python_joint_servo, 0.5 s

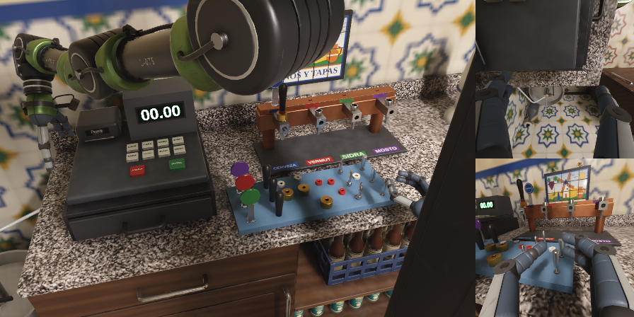R joints 51 -18 76 83 -105 -36, 398 -238 999, 96 26 7, 26 -97 3, 23, tips 0 -21 146, 12 20 147, -12 20 147. L joints 35 63 23 -28 -116 -48, 579 627 1150, 0 0 -100, -99 12 0, 126, tips 0 75 145, 12 -74 147, -12 -74 147. Torso joints 825. Base. Camera -289 327 1687, 79 -15 -60, -21 -98 -4
right.servo_j([0.884, -0.323, 1.335, 1.455, -1.824, -0.633])
right.gripper.move(0.023)
right.move_thumb(0.000, -0.021, 0.146)
right.move_index(0.012, 0.020, 0.147)
right.move_middle(-0.012, 0.020, 0.147)
left.servo_j([0.610, 1.105, 0.409, -0.496, -2.018, -0.832])
left.gripper.move(0.126)
left.move_thumb(0.000, 0.075, 0.145)
left.move_index(0.012, -0.074, 0.147)
left.move_middle(-0.012, -0.074, 0.147)
torso.move(0.825)
base.move(0.000, 0.000, 0.000)

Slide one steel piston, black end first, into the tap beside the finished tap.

right.servo_j([0.789, -0.262, 1.218, 1.455, -1.709, -0.618])
left.servo_j([0.610, 1.103, 0.412, -0.497, -2.020, -0.834])
